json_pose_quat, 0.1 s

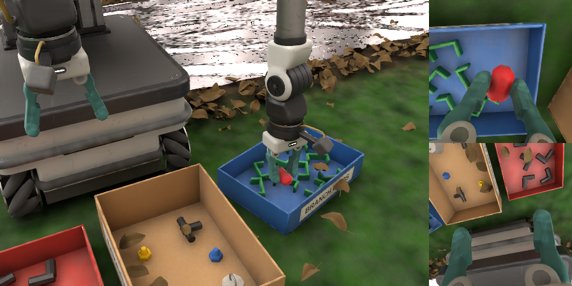R 401 -62 332, 0 0 -100, 0 -100 0, 72. L 388 309 95, 9 0 -100, 0 -100 0, 22. Camera 909 -101 627, -73 36 -58, 45 89 0
{"right": {"position": [0.401, -0.062, 0.332], "rotation": [0.001, 1.000, 0.000, -0.001], "gripper": 0.072}, "left": {"position": [0.388, 0.309, 0.095], "rotation": [0.001, 0.999, -0.001, 0.043], "gripper": 0.022}}

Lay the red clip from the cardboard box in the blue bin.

{"right": {"rotation": [0.001, 1.000, 0.000, 0.000]}, "left": {"position": [0.387, 0.311, 0.089], "rotation": [-0.001, 0.999, -0.001, 0.044], "gripper": 0.000}}
